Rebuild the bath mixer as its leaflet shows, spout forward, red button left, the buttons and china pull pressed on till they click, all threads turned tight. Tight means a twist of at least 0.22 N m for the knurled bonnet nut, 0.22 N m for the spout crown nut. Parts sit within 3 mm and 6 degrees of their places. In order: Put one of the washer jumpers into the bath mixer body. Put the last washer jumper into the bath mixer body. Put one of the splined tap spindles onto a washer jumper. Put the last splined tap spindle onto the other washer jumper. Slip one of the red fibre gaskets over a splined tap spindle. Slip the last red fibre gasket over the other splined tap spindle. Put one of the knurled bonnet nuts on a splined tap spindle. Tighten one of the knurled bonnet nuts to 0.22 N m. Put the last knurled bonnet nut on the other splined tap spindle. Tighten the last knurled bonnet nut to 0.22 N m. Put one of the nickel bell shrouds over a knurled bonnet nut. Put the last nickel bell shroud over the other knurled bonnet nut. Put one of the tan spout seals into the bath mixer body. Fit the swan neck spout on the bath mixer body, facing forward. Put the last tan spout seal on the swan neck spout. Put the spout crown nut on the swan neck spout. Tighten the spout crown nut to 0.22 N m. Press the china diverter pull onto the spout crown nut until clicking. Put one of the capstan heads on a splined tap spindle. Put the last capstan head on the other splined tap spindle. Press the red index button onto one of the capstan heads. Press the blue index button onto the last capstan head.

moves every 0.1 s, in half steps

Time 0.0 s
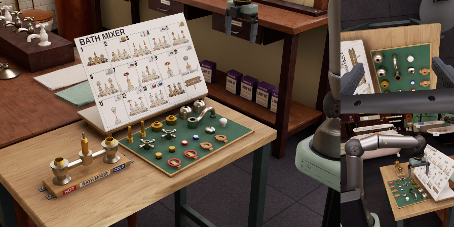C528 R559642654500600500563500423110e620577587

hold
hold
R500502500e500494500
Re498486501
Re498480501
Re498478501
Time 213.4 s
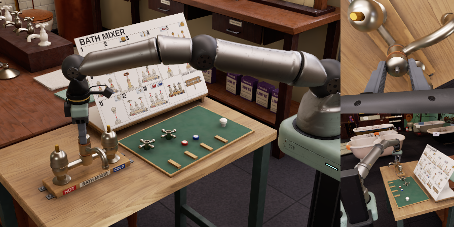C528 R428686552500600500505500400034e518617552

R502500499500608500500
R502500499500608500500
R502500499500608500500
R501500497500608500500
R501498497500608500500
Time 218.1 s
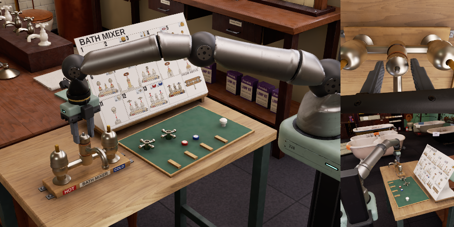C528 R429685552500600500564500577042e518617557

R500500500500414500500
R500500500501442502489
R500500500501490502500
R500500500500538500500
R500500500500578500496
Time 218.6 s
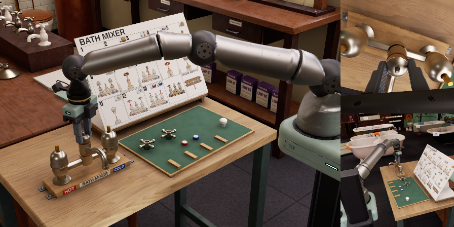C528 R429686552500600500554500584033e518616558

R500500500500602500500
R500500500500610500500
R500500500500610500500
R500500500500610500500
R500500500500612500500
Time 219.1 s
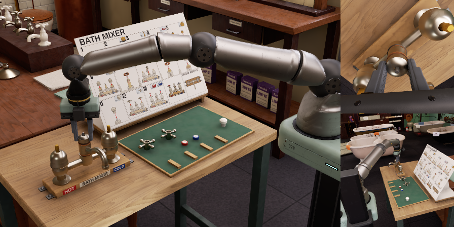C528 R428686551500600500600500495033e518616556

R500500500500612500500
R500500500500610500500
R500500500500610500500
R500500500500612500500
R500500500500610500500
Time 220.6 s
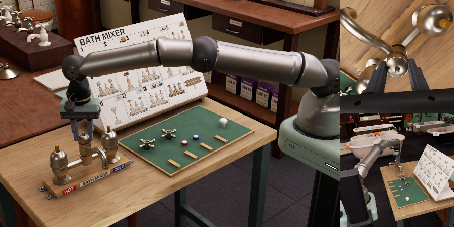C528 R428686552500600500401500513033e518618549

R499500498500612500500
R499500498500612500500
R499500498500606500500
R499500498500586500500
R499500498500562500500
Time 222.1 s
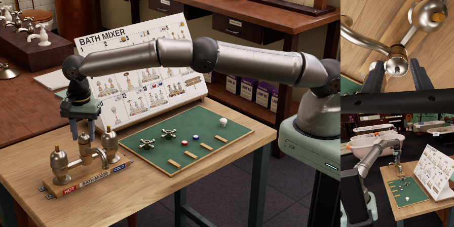C528 R428686551500600500400500506042e518618548

R499500498500388500500
R501500502500390500500
R500500500500390500500
R500500500500390500500
R500500500500390500500
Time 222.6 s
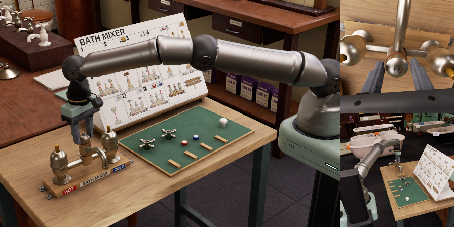C528 R428686552500600500447500415042e518617550

R500498500500390500500
R500500500502388499500
R500500500502388499500
R500500500499390498500
R500500500499390498500
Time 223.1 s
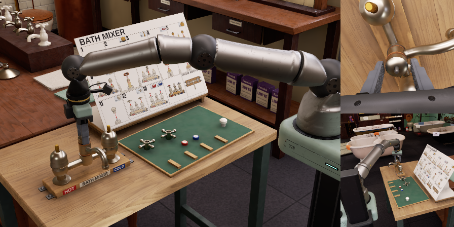C528 R428686551500600500549500413042e518617553

R502500499500390500500
R502500499500390500500
R501500502500388500500
R500502500500388500500
R500500500500390500500
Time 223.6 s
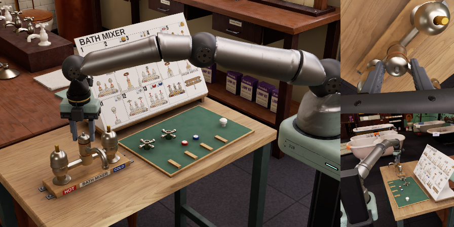C528 R429686551500600500600500502042e518616555

R500500500500390500500
R500500500500388500500
R500500500500388500500
R501500502500394500500
R501500502500414500500
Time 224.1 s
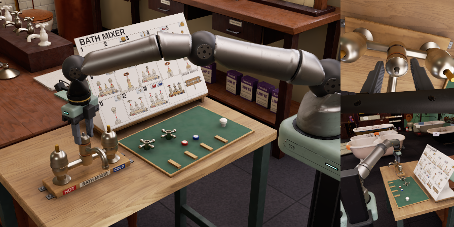C528 R429686552500600500549500587042e518616558

R499498498500442500489
R499502498500490500500
R500502500500538500500
R500502500500578500500
R500502500500602500495
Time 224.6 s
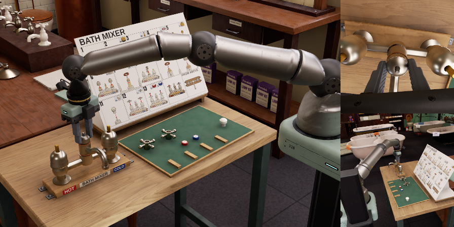C528 R429686551500600500569500572034e518616558

R500502500500610500500
R500502500500612500500
R500502500500612500500
R500502500500610500500
R500502500500610500500
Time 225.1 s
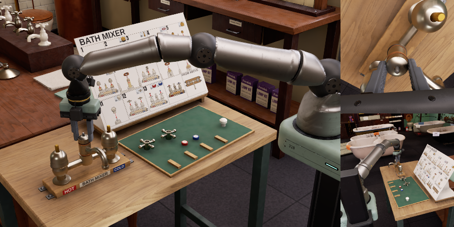C528 R428686551500600500596500473034e518617555

R500502500500612500500
R500502500500612500500
R500502500502610499500
R502502499502610499500
R502502499500612500500
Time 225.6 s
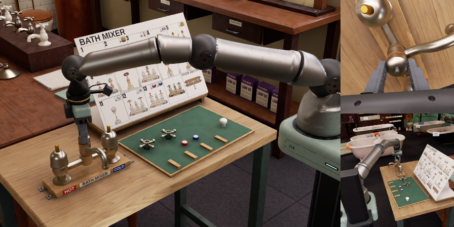C528 R428686552500600500522500403034e518617553

R502502499500612500500
R502502499500610500500
R502502499500610500500
R502502499500610500500
R501502497500612500500
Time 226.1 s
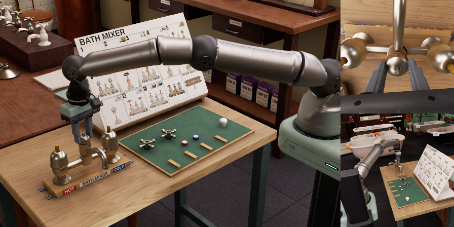C528 R428686552500600500425500434034e518617551

R501502497500612500500
R499502498498610501500
R499502498498610501500
R499502498500612500500
R499502498500612500500
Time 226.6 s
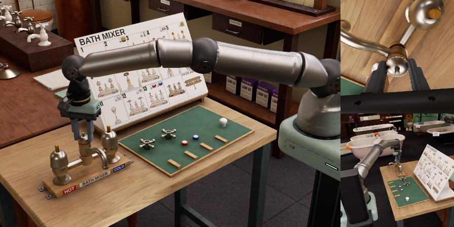C528 R429686552500600500406500535034e518618549

R499502498500610500500
R499502498501606502500
R499500498501588502500
R499500498500562500500
R499500498500532500500
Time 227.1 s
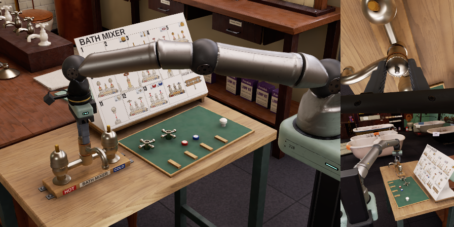C528 R429686552500600500460500591034e518618547

hold
hold
R500500500500476500510
R500500500500448500508
R499500498500420500500
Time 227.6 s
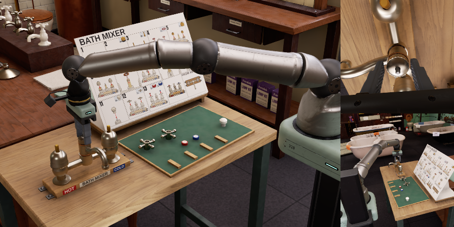C528 R429686551500600500437500578042e518618547

R498500501500400500500
R498500501500392500500
R501500502500390500500
R500500500500390500500
R498500501500388500500e499504503
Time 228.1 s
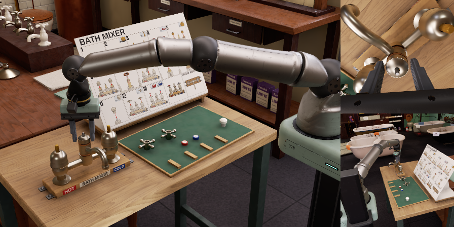C528 R428686551500600500401500485042e518617549

R500500500500388500500
R502500499500390500500
R500498500500390500500
R500500500499390498500
R500502500501388497500
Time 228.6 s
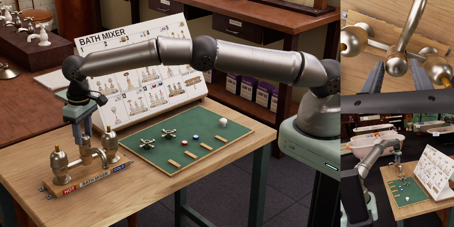C528 R428686551500600500466500406042e518617551

R500500500500388500500
R500500500500390500500
R501500502500390500500
R502502499500388500500
R502500499500390500500
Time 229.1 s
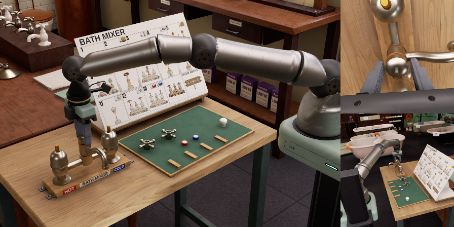C528 R429686551500600500567500426042e518617553

R500498500500390500500
R498500501500390500500
R500502500500388500500
R502500499500388500500
R500500500500390500500
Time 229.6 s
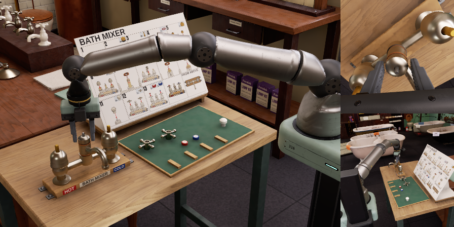C528 R429686551500600500597500524042e518616556

R500500500500390500500
R500502500500390500500
R500500500500394500500
R500500500500412500500
R500500500500442500489
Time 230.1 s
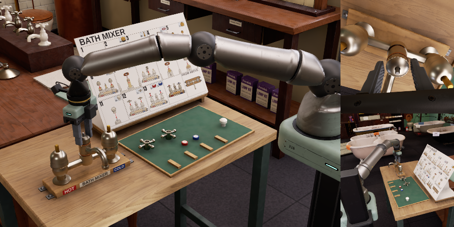C528 R429686551500600500538500592040e518617558

R500498500500492500500
R500500500500538500495
R500500500500576500500
R500500500500602500500
R500500500500610500500
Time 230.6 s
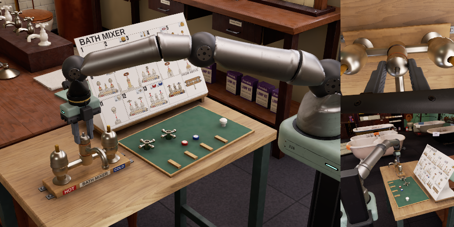C528 R429686551500600500583500555035e518617557

R500500500500610500500
R500500500500610500500
R500500500500612500500
R500500500500612500500
R500500500502610499500
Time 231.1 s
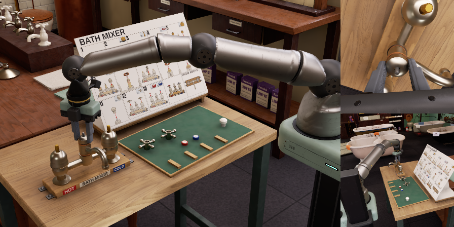C528 R428686551500600500588500453035e518617555

R500500500502610499500
R500500500500610500500
R500500500500610500500
R502500499500612500500
R502500499500612500500
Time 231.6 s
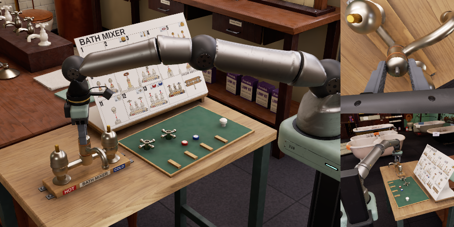C528 R428687552500600500501500400035e518617553

R502500499500610500500
R502500499500610500500
R502500499500612500500
R501500497500612500500
R499500498500610500500
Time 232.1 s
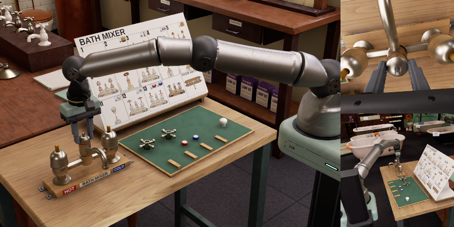C528 R428687552500600500413500451034e518617550

R499500498500610500500
R499500498500612500500
R499500498500612500500
R499500498500610500500
R499500498500610500500
